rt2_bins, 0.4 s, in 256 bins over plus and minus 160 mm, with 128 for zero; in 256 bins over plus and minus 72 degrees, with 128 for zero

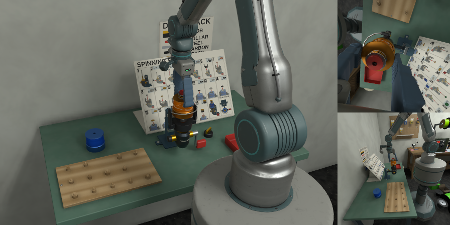R 453 180 244, 1 1 -100, 95 32 1, 71. Base. Camera -631 266 836, 85 -4 -52, -3 -100 2

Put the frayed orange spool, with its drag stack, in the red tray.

0 128 128 159 128 128 128 88 128 128 128
